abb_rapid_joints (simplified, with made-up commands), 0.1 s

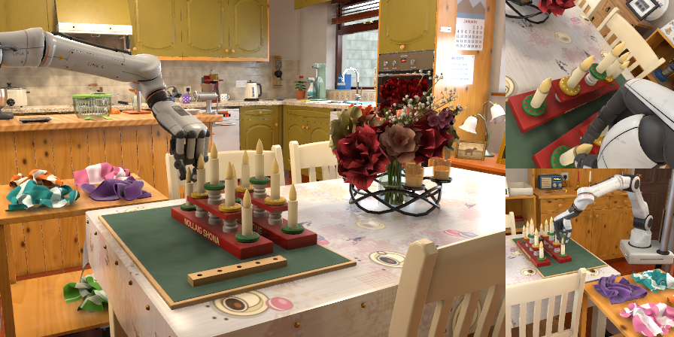R joints -43 32 69 -61 90 61, 635 372 902, -4 3 -100, 80 -60 -5, 3, tips 22 47 177, 24 80 178, 9 63 99, -14 59 88, -31 58 80. Torso joints 333. Camera 695 -863 1136, 8 98 -18, 100 -9 -1
MoveAbsJ [-42.6,31.6,68.6,-61.4,89.8,60.6], v10, fine, tool0;
g_MoveTo 2.8;
Set_thumb [21.5,47.1,176.6];
Set_index [23.8,79.8,177.8];
Set_middle [9.3,62.6,98.8];
Set_ring [-14.2,59.4,88.2];
Set_little [-30.7,57.8,80.1];
Set_torso [333.1];

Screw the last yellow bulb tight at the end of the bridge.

MoveAbsJ [-42.6,31.7,68.4,-61.3,89.9,60.4], v20, fine, tool0;
g_MoveTo 7.3;
Set_thumb [22.9,43.6,176.6];
Set_index [22.7,84.5,177.8];
Set_middle [9.3,62.5,98.3];
Set_ring [-14.3,59.4,87.8];
Set_little [-30.2,57.8,80.0];
